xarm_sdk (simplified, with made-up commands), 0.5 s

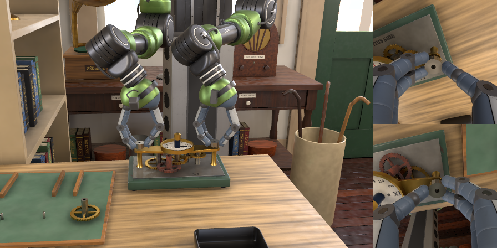R 399 -352 97, 0 -1 -100, -33 -94 1, 16, tips 0 -16 145, 12 18 147, -12 17 147. L 443 -175 97, 0 -1 -100, 64 77 -1, 17, tips 0 17 145, 12 -16 147, -12 -17 146. Base. Camera 1266 -558 441, -89 33 -32, 34 94 2
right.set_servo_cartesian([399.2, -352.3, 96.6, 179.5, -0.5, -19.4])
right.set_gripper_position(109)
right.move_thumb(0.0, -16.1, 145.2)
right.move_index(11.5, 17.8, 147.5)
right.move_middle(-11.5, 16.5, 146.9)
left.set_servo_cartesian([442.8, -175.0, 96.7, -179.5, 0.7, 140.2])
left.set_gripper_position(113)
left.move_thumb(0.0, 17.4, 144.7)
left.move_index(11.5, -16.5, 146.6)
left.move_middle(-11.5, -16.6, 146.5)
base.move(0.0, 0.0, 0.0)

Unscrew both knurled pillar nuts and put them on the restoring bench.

right.set_servo_cartesian([400.7, -351.0, 97.7, 179.9, -0.2, -8.7])
right.set_gripper_position(187)
right.move_thumb(0.0, -21.6, 145.3)
right.move_index(11.5, 22.4, 147.1)
right.move_middle(-11.5, 22.1, 146.3)
left.set_servo_cartesian([443.5, -173.1, 97.9, -179.8, 0.2, 150.7])
left.set_gripper_position(168)
left.move_thumb(0.0, 21.7, 144.9)
left.move_index(11.5, -19.7, 146.9)
left.move_middle(-11.5, -20.7, 146.9)
